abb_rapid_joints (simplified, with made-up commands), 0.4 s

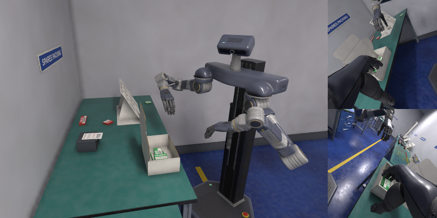R joints 89 78 -71 117 123 -79 -46, 342 -209 1017, 4 20 -98, 26 95 20, 83, tips 15 -2 124, 20 96 125, 4 96 125, -12 96 122, -28 97 106. L joints 78 59 -54 116 110 -97 -37, 344 220 1016, 5 -21 -98, -25 94 -21, 91, tips 15 6 125, 21 -100 125, 4 -100 125, -13 -101 121, -28 -99 105. Torso joints 532. Base. Camera 1063 854 1552, -50 -78 -38, -85 53 1
T_ROB_R: MoveAbsJ [88.8,77.7,-70.9,116.6,123.2,-78.5,-46.0], v10, fine, tool0;
T_ROB_R: g_MoveTo 83.1;
T_ROB_R: Set_thumb [15.2,-2.1,124.2];
T_ROB_R: Set_index [20.4,96.0,125.3];
T_ROB_R: Set_middle [3.9,95.9,125.0];
T_ROB_R: Set_ring [-12.2,96.0,121.7];
T_ROB_R: Set_little [-27.8,96.7,106.2];
T_ROB_L: MoveAbsJ [78.3,59.5,-53.9,116.2,109.8,-97.0,-37.2], v10, fine, tool0;
T_ROB_L: g_MoveTo 91.2;
T_ROB_L: Set_thumb [15.0,6.2,124.7];
T_ROB_L: Set_index [21.1,-99.9,125.4];
T_ROB_L: Set_middle [3.9,-100.0,125.3];
T_ROB_L: Set_ring [-12.9,-100.6,121.3];
T_ROB_L: Set_little [-27.6,-98.6,105.3];
Set_torso [532.3];
Set_base [0.0,0.0,0.0];

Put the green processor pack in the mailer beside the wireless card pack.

T_ROB_R: MoveAbsJ [88.6,77.8,-70.9,116.6,123.1,-78.3,-45.9], v300, fine, tool0;
T_ROB_R: g_MoveTo 83.2;
T_ROB_R: Set_index [20.4,95.6,125.2];
T_ROB_R: Set_middle [3.9,96.1,125.0];
T_ROB_R: Set_little [-27.7,96.7,106.4];
T_ROB_L: MoveAbsJ [78.3,59.4,-54.0,116.0,109.7,-97.1,-37.5], v300, fine, tool0;
T_ROB_L: g_MoveTo 91.1;
T_ROB_L: Set_thumb [15.0,6.3,124.8];
T_ROB_L: Set_index [21.1,-100.6,125.3];
T_ROB_L: Set_middle [4.2,-100.6,125.2];
T_ROB_L: Set_ring [-12.9,-101.4,121.3];
T_ROB_L: Set_little [-28.0,-100.0,104.6];
Set_base [-72.6,-62.9,-1.5];
